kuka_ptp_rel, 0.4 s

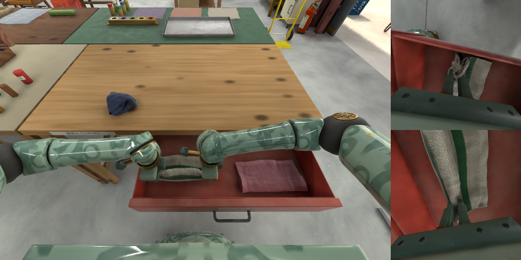R joints 76 20 -104 105 86 -88 28, 377 -43 713, 0 3 -100, 100 -1 0, 11. L joints 65 40 -92 115 -155 97 -40, 371 148 715, -1 1 -100, 100 0 -1, 11. Torso joints 263. Base. Head 0 54. Camera 170 0 1287, 58 0 -81, 0 -100 0

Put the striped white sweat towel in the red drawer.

R: PTP_REL {A1 -4.81, A2 -0.79, A3 -2.40, A4 -1.00, A5 -6.63, A6 2.21, A7 1.79}
R: GRIP(5.7)
L: PTP_REL {A1 -4.67, A2 -0.34, A3 -2.61, A4 -0.76, A5 -4.38, A6 -3.77, A7 3.72}
L: GRIP(5.3)
